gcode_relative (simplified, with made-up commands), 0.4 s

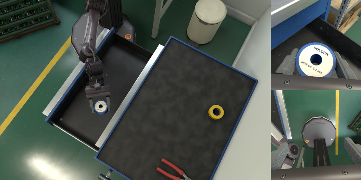R 376 16 1241, 0 0 -100, 0 -100 0, 110. L 632 476 868, 60 50 -62, 64 -77 0, 66. Camera 828 766 2081, -28 -16 -95, -51 86 1

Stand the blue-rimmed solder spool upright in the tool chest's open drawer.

T2 G91 G1 X26.5 Y-1.3 Z-83.9 A0.2 B-0.2 C-6.9 S55.5
